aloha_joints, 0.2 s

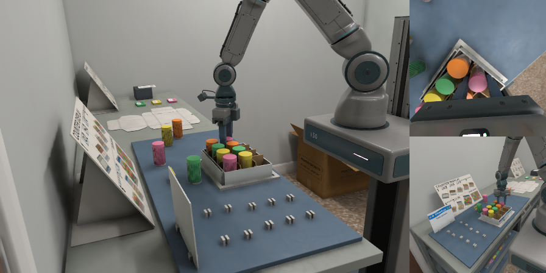R joints 36 32 8 124 -9 24 25, 418 -203 87, 0 0 -100, -72 -69 0, 40. Torso joints 614. Camera 827 777 467, -31 -90 -32, -94 34 -5
[0.631, 0.567, 0.132, 2.161, -0.164, 0.422, 0.436, 0.36, 0.614]

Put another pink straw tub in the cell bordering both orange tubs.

[0.630, 0.566, 0.132, 2.162, -0.164, 0.421, 0.436, 0.34, 0.614]
